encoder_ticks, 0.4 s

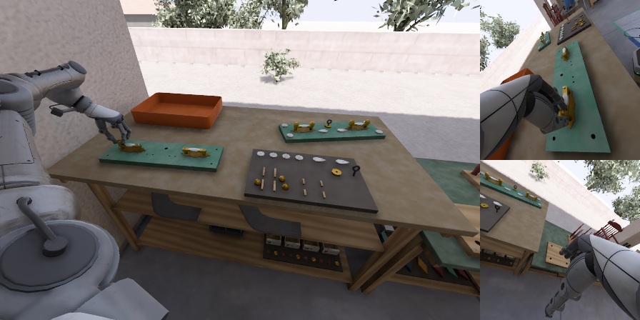R joints 16 136 -14 127 109 -36 36, 502 -450 255, 0 0 -100, 100 0 0, 104, tips 9 -10 133, 25 112 135, 7 113 135, -11 113 131. L joints 62 95 -81 42 151 -83 -91, 453 784 66, 0 0 -100, -69 73 0, 13, tips 16 -35 135, 26 -64 135, 6 -64 134, -11 -46 61. Torso joints 572. Base. Head 29 39. Camera 128 44 483, 68 38 -63, 49 -87 0
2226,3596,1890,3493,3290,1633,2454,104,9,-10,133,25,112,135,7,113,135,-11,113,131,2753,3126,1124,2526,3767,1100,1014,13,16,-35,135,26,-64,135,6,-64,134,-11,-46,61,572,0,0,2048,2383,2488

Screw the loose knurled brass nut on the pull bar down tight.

2226,3596,1890,3493,3290,1633,2454,104,9,-10,133,25,112,135,7,113,135,-11,113,131,2741,3270,1089,2822,3735,1439,1357,16,16,-33,135,26,-66,135,6,-66,135,-11,-45,61,572,0,0,2048,2381,2488
